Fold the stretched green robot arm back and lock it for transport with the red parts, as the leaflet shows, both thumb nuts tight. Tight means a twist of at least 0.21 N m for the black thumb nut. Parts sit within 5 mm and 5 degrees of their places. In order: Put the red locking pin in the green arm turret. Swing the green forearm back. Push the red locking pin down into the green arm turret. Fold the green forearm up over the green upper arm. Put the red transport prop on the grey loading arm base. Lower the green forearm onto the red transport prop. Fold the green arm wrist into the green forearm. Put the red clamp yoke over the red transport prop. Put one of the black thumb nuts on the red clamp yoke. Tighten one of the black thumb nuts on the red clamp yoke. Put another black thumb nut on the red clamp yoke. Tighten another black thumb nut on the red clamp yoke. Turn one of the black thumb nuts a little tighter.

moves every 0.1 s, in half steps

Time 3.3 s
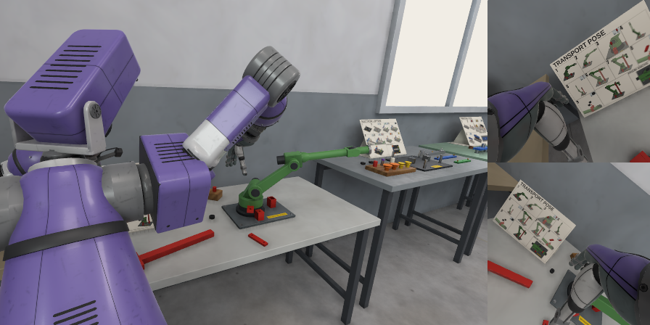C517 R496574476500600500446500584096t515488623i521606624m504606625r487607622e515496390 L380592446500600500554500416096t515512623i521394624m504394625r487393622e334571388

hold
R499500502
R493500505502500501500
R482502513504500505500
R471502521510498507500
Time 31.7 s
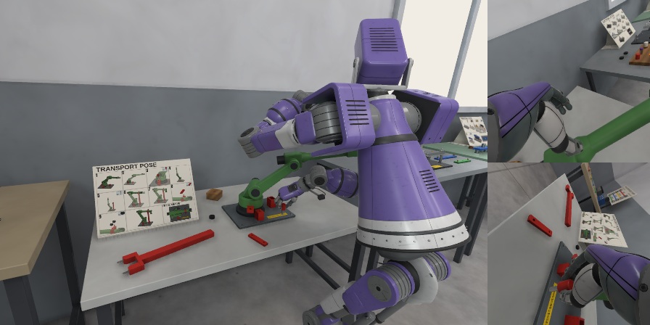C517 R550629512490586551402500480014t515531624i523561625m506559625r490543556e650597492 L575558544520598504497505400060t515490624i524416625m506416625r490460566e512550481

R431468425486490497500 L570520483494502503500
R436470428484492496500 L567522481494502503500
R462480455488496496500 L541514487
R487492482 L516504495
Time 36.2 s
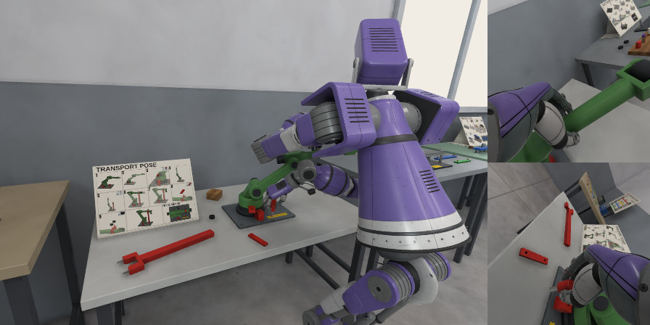C517 R536623497489591541403500474014t515531624i523561625m506559625r490543556e635597489 L591575547517598501506500400030t515477624i524433625m507433625r490457555e523557486

R488500527 L493498573500474500500
R480498542 L489498576500472500500
R473498551 L486498574503472499500
R470500557 L482498572503472499500e530476525
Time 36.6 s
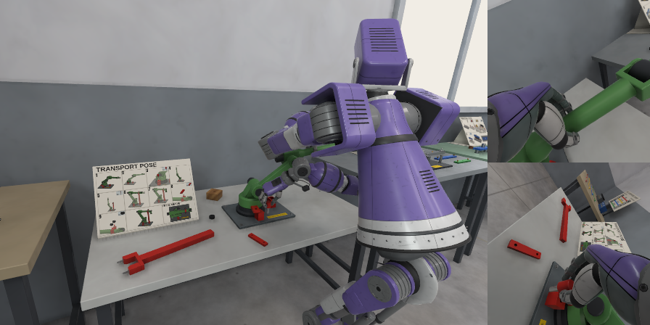C517 R531623506489591541403500474014t515531624i523561625m506559625r490543556e632595493 L589575563517598504526500403030t515477624i524433625m507433625r490457555e531554491

R471500559 L479498570502474501500
R470498557 L478498568502474501500
R475498552 L480498555500478500500t503481495m499507498e522472518
R478500542 L484498539500484500500e509466516
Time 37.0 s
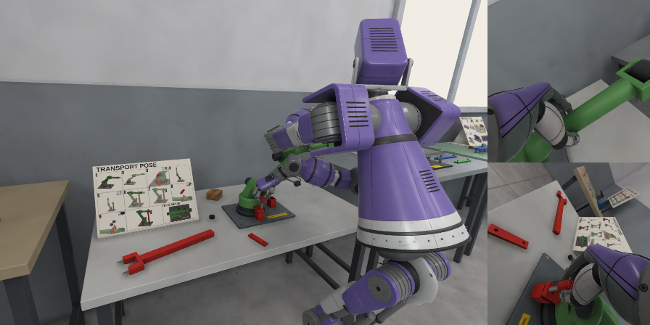C517 R525623517489591541403500474014t515531624i523561625m506559625r490543556e626591499 L584575575516599506542499409030t515478624i524433625m506433625r490457555e536549496

R485500533 L492498520e501478507
R489500521 L498498508e499492502
R495498509
R499500502
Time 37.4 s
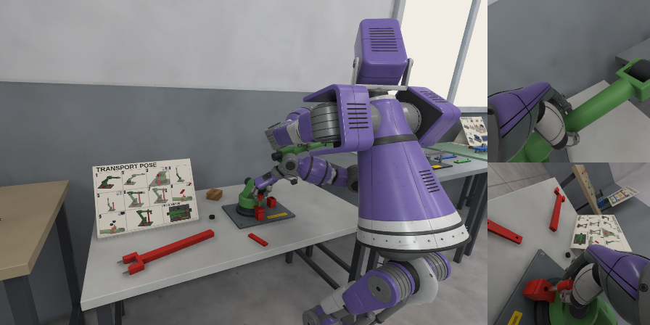C517 R523623521489591540403500474014t515531624i523561625m506559625r490543556e624589501 L583575577516598507544500410030t515478624i524433625m506433625r490457555e537546497

hold
hold
R502506501493500501500 L504498497
R503512504486500501500 L505498496
R503512504487500502500 L505498496500502500500
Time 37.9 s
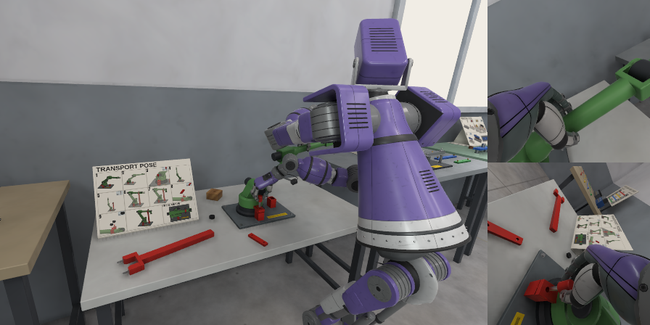C517 R524624521489593536403498474014t515531624i523561625m506559625r490543556e624589502 L583575577516598507544500410030t515477624i524433625m506432625r490457555e537546497

R502506501
R501506498
R501504498
R501508498
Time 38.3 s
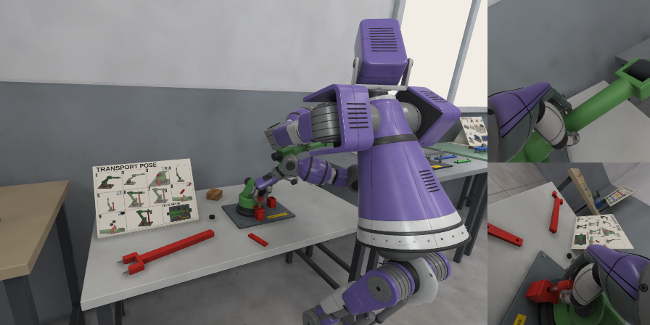C517 R524625521488593534403497474014t515531624i523560625m506559625r490543556e624589502 L583575577515599508543500410030t515477624i524432625m506432625r490457555e536546497

R501510498
hold
hold
R502506501
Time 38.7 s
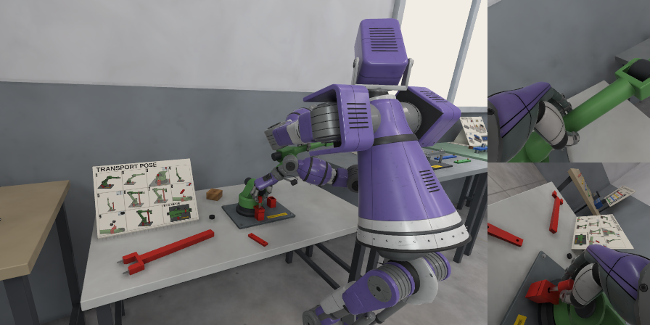C517 R523626521488593534403497474014t515531624i523560625m506559625r490543556e624589502 L583575577515599508543500410030t515477624i524432625m506432625r490457555e536546497

R502502501
hold
hold
R505502498507500513500 L505498494500502500500
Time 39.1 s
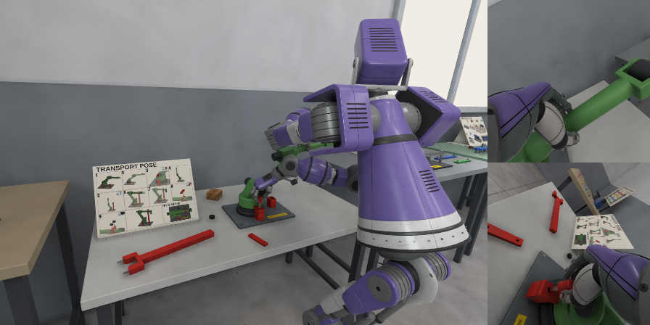C517 R523625521487593534403496474014t515531624i523560625m506559625r490543556e624589502 L583575577515599508543500410030t515477624i524432625m506432625r490457555e536546497

R509502496512500524500 L507498490500504500500
R507502495509500521500
R504504497
R500506500
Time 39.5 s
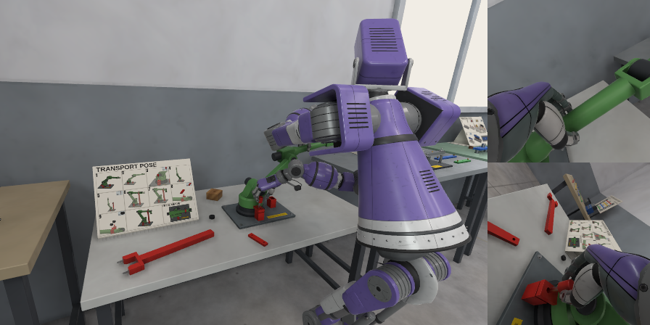C517 R524626521477589539404486474014t515531624i523560625m506559625r490543556e631593499 L584575576515599508542500409030t515477624i524432625m506432625r490457555e536547496

R500508500
R501510498
R503512499
hold
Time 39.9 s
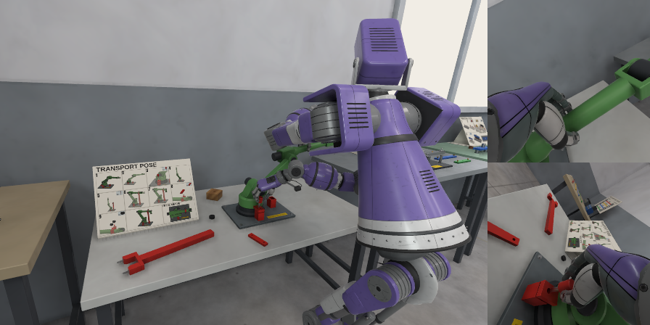C517 R524626520476589539405486474014t514531624i523560625m506559625r490543556e631593499 L584575576515599508542500409030t515476624i524432625m506432625r490457555e536546496

hold
hold
R502508501
R501504503t505515495i499490497m500494497
hold
